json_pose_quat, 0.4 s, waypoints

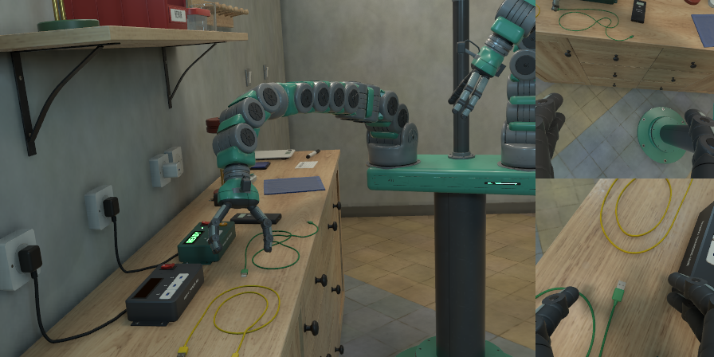R 943 -340 866, 45 22 -86, 68 -71 17, 97, tips 0 -59 146, 12 54 147, -12 54 147. L 523 58 1111, 8 -56 -82, -96 -25 8, 126, tips 0 75 145, 12 -74 147, -12 -74 147. Camera 1986 240 1279, -88 -42 -22, -42 91 -8
{"right": {"position": [0.943, -0.340, 0.866], "rotation": [0.013, -0.888, -0.380, -0.260], "gripper": 0.097, "thumb": [0.000, -0.059, 0.146], "index": [0.012, 0.054, 0.147], "middle": [-0.012, 0.054, 0.147]}, "left": {"position": [0.523, 0.058, 1.111], "rotation": [0.210, 0.762, -0.575, 0.211], "gripper": 0.126, "thumb": [0.000, 0.075, 0.145], "index": [0.012, -0.074, 0.147], "middle": [-0.012, -0.074, 0.147]}}

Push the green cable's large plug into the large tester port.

{"right": {"position": [0.945, -0.339, 0.862], "rotation": [0.003, -0.905, -0.344, -0.248], "gripper": 0.067, "thumb": [0.000, -0.047, 0.146], "index": [0.012, 0.034, 0.134], "middle": [-0.012, 0.034, 0.134]}}
